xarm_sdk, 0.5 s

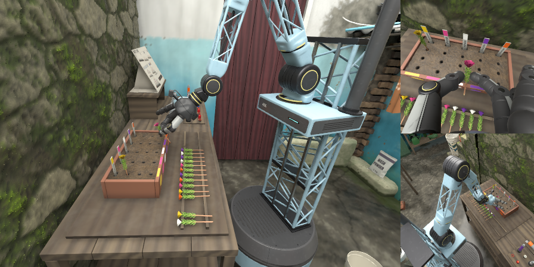R 693 -36 178, 71 -11 -69, -13 -99 3, 10, tips 0 -18 175, 30 119 162, 0 15 178, -30 115 165. Camera 812 753 553, -31 -84 -44, -94 33 4
arm.set_servo_cartesian([693.2, -35.5, 178.3, 177.4, -46.1, -5.3])
arm.set_gripper_position(56)
arm.move_thumb(0.0, -18.0, 175.4)
arm.move_index(30.3, 119.4, 161.8)
arm.move_middle(0.0, 15.4, 177.9)
arm.move_ring(-30.3, 114.8, 165.3)

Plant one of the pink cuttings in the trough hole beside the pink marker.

arm.set_servo_cartesian([799.2, 26.0, 182.7, 168.1, -71.5, -3.6])
arm.set_gripper_position(0)
arm.move_thumb(0.0, -17.0, 174.9)
arm.move_index(30.3, 119.7, 161.1)
arm.move_middle(0.0, 13.6, 177.1)
arm.move_ring(-30.3, 119.6, 161.1)
